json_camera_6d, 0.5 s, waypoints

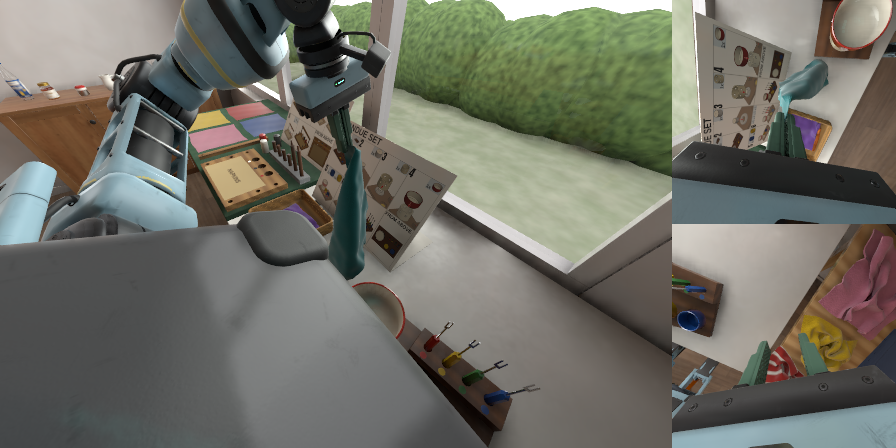R 440 270 144, 8 65 75, 99 6 -16, 40. L 15 -147 409, 23 60 77, -78 58 -22, 2. Base. Head 54 46. Camera 551, 0 -70 -72
{"right": {"position": [0.440, 0.270, 0.144], "rotation": [0.147, -0.756, 0.638, 0.985, 0.057, -0.160], "gripper": 0.040}, "left": {"position": [0.015, -0.147, 0.409], "rotation": [0.580, 0.549, -0.602, -0.783, 0.581, -0.224], "gripper": 0.002}, "base": [0.000, 0.000, 0.000], "head": [0.949, 0.800]}

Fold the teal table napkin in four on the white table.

{"right": {"position": [0.439, 0.270, 0.144], "rotation": [0.147, -0.756, 0.638, 0.986, 0.058, -0.159], "gripper": 0.040}, "left": {"position": [0.037, -0.197, 0.352], "rotation": [0.574, 0.531, -0.623, -0.760, 0.629, -0.164], "gripper": 0.000}, "base": [0.000, 0.000, 0.000], "head": [0.948, 0.800]}
